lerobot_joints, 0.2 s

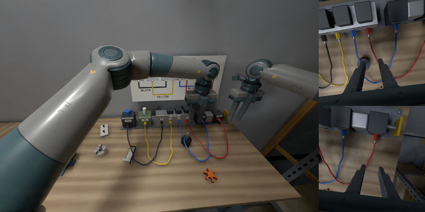R joints 104 58 -91 99 -81 99 -144, 591 -395 992, 0 0 -100, 8 -100 0, 36. L joints 112 -9 -103 72 -64 82 -99, 572 -181 990, 0 0 -100, 8 -100 0, 36. Torso joints 618. Base. Camera 145 -2 1363, 83 1 -55, 2 -100 0
{"right_j1.pos": 104.1, "right_j2.pos": 58.3, "right_j3.pos": -91.3, "right_j4.pos": 98.9, "right_j5.pos": -81.1, "right_j6.pos": 99.2, "right_j7.pos": -143.5, "right_grip.pos": 28, "left_j1.pos": 112.2, "left_j2.pos": -9.0, "left_j3.pos": -103.2, "left_j4.pos": 71.8, "left_j5.pos": -63.6, "left_j6.pos": 81.9, "left_j7.pos": -99.0, "left_grip.pos": 28, "t1.pos": 617.7, "forward.pos": 0.0, "left.pos": 0.0, "turn_left.pos": 0.0}

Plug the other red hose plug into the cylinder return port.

{"done": true}
